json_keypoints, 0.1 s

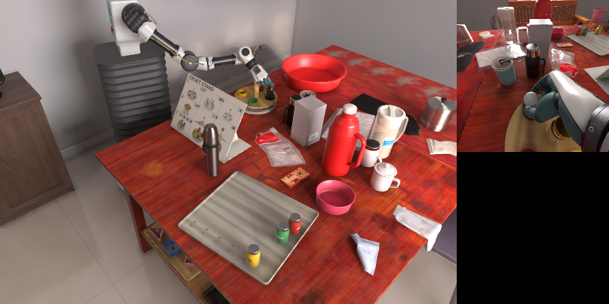R 660 -463 140, 58 -7 -81, -12 -99 0, 19, tips 14 23 124, 15 70 125, 7 45 63, -10 43 56, -22 41 51. Base. Camera -229 -2022 1124, 29 71 -64, 93 -38 0
{"arm": {"points": [590.5, -454.2, 237.3, 662.7, -443.3, 140.1, 658.0, -482.0, 140.1], "thumb": [14.3, 23.5, 123.6], "index": [15.4, 70.1, 124.9], "middle": [6.7, 44.7, 62.7], "ring": [-10.2, 43.0, 56.1], "little": [-21.9, 41.3, 51.2]}, "base": [0.0, 0.0, 0.000]}

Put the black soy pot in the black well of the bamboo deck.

{"arm": {"points": [590.3, -454.2, 229.8, 661.7, -450.7, 132.7, 658.9, -474.5, 132.7], "thumb": [16.7, 42.2, 118.7], "index": [17.8, 52.1, 120.0], "middle": [6.7, 44.7, 62.6], "ring": [-10.6, 42.5, 55.6], "little": [-21.3, 40.6, 51.4]}}
